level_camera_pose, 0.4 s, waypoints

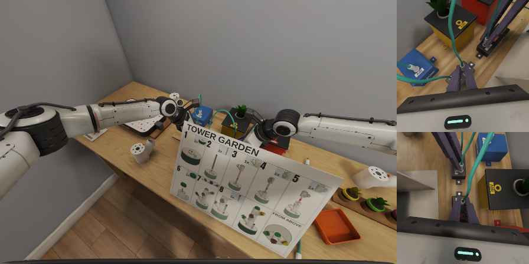R 149 510 375, -38 86 34, 64 -1 77, 12. L 36 511 432, 57 80 19, 32 0 -95, 12. Base. Head 0 49. Camera 580, 0 75 66, 100 0 0
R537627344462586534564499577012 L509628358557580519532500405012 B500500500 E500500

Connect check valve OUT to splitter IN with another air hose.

R538629344462587533564499577000 L509630358556581519532500405000
